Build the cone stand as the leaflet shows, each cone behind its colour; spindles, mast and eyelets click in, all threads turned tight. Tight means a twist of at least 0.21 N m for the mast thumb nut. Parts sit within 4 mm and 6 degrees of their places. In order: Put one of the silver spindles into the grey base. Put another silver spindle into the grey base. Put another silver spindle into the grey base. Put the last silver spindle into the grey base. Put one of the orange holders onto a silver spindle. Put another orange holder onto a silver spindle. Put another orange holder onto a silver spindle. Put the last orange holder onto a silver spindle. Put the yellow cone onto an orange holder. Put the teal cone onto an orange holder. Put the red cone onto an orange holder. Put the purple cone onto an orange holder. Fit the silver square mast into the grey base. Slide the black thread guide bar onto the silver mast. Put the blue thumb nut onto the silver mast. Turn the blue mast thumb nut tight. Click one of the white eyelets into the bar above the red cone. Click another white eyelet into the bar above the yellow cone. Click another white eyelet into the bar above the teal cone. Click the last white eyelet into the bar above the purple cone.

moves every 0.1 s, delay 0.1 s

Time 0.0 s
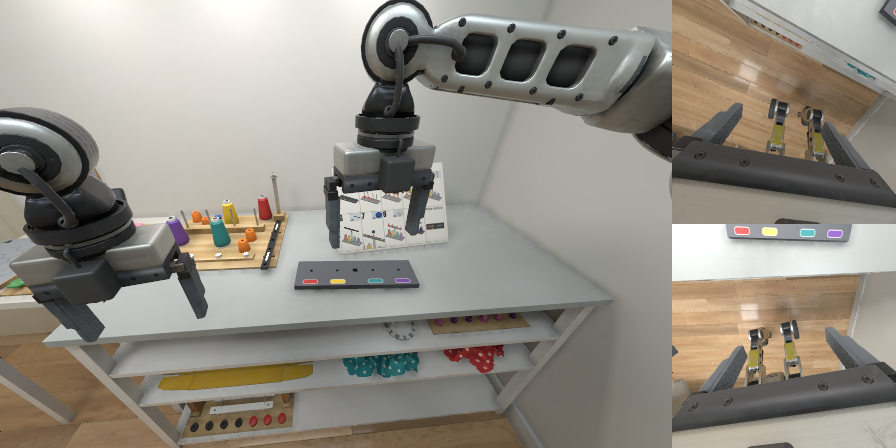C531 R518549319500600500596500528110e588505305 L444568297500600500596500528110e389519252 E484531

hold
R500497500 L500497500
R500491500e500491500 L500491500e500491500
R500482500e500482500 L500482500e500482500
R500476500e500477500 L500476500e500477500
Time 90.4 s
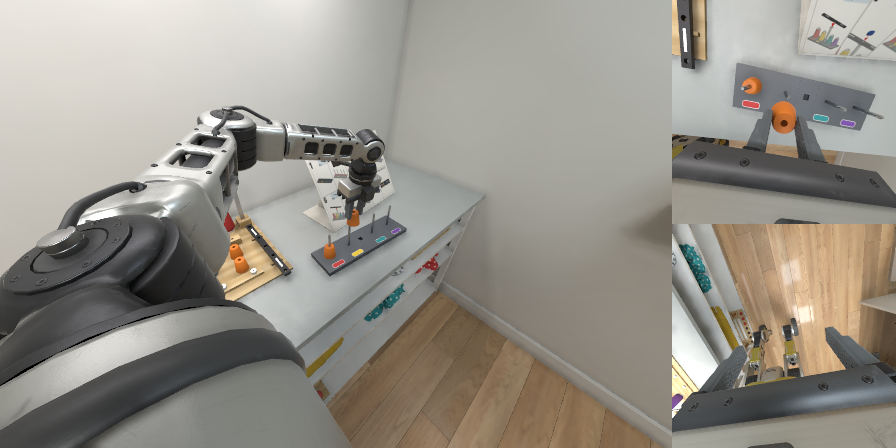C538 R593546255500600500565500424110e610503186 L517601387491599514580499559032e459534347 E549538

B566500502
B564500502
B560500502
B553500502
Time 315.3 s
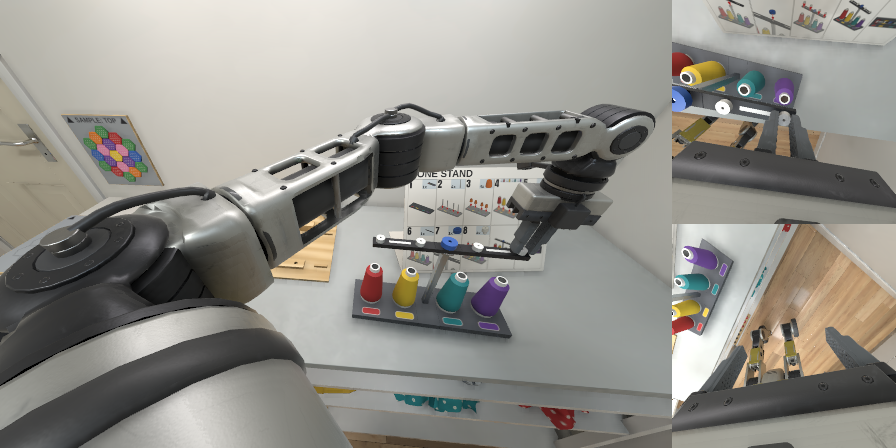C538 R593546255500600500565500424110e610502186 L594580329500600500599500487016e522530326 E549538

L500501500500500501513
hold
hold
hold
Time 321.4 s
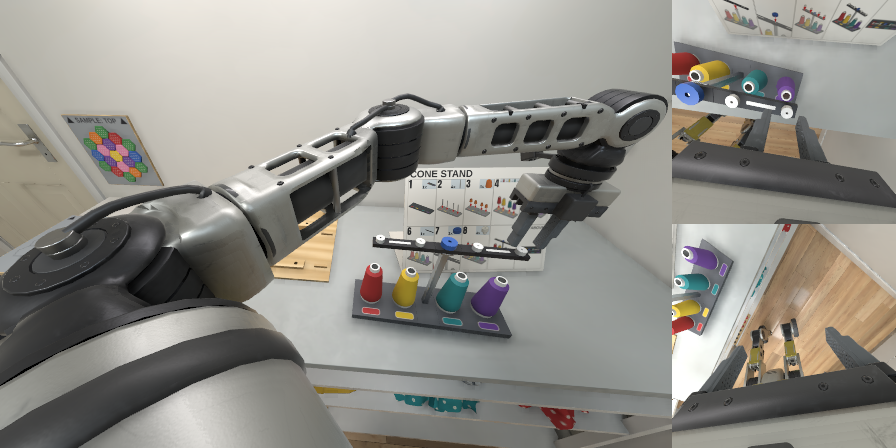C538 R593546255500600500565500424110e609502186 L592575328500600500599500487035e521528327 E549538

L465483482e471488521
L460484479
L457486478
L458488478
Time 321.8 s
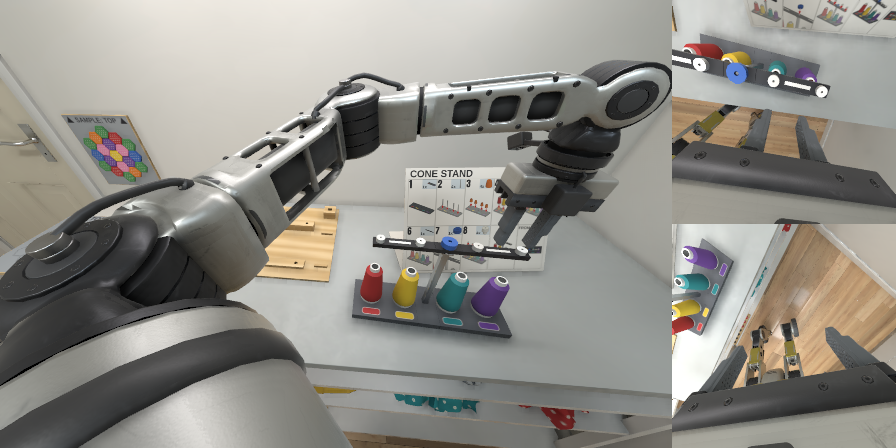C538 R593546255500600500565500424110e610502186 L575567319501600500599500486035e506523337 E549538

L460488480
L466490482
L475494487
L486497493
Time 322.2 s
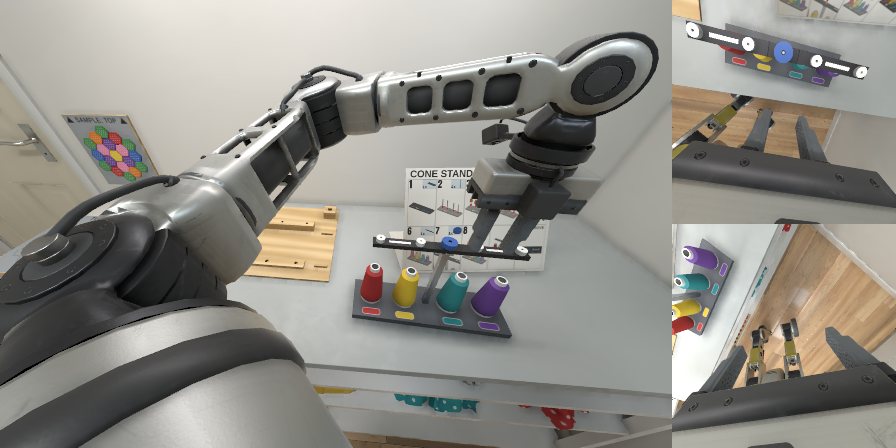C538 R593546255500600500565500424110e610502186 L561563312501600500599500487035e498522341 E549538

L495499497
L499500499
hold
L500500500
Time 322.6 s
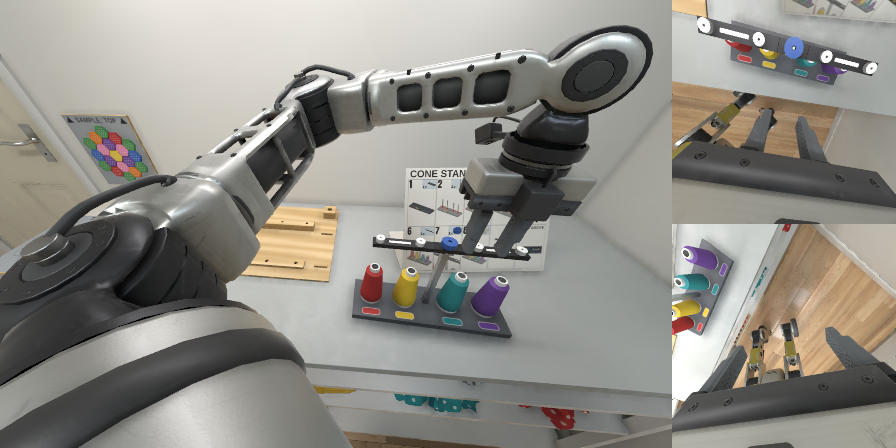C538 R593546255500600500565500424110e610502186 L559562311500600500599500487035e495522342 E549538

hold
hold
hold
hold
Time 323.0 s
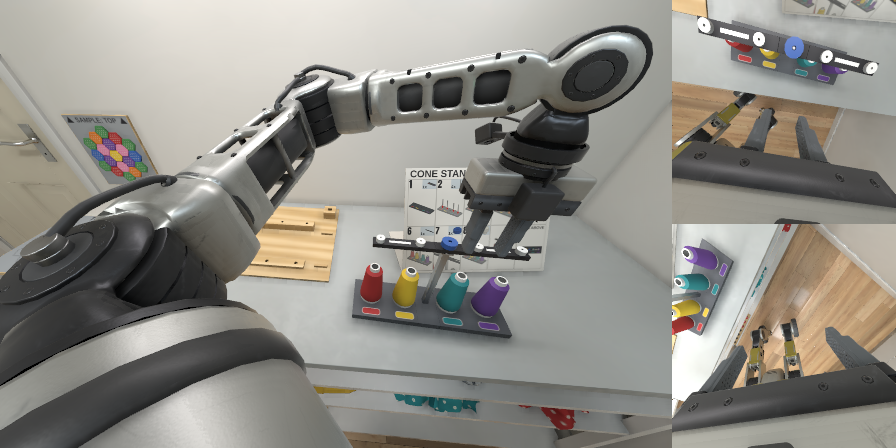C538 R593546255500600500565500424110e610502186 L559562311500600500599500487035e495522342 E549538

hold
hold
hold
hold
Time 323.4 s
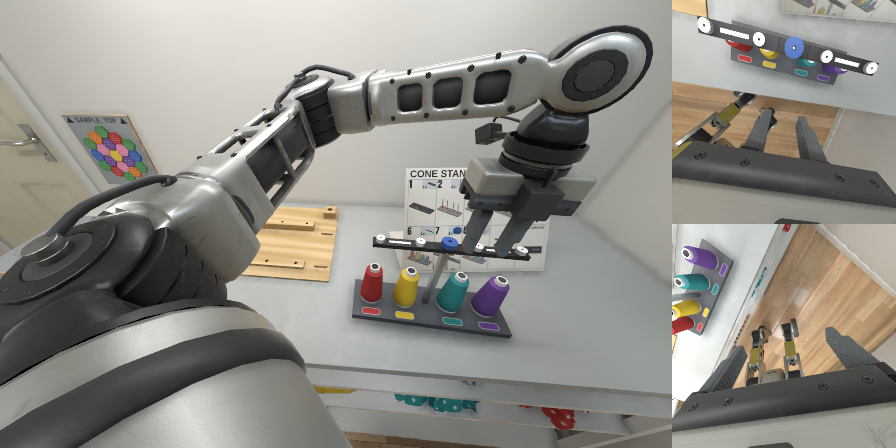C538 R593546255500600500565500424110e610502186 L559562311500600500599500487035e495522342 E549538

done
